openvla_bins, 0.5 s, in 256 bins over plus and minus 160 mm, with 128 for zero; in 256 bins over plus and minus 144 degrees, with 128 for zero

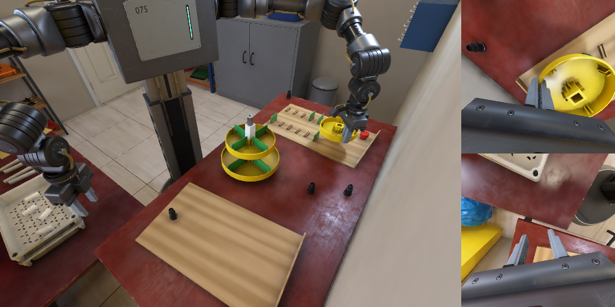R -411 149 664, 5 74 67, 11 -68 73, 40. L 431 -54 868, 5 74 67, 0 -67 74, 4. Base. Camera 679, -5 -73 -68

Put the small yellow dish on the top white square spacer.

128 128 128 128 128 128 92 63 89 85 127 115 116 0 128 128 128
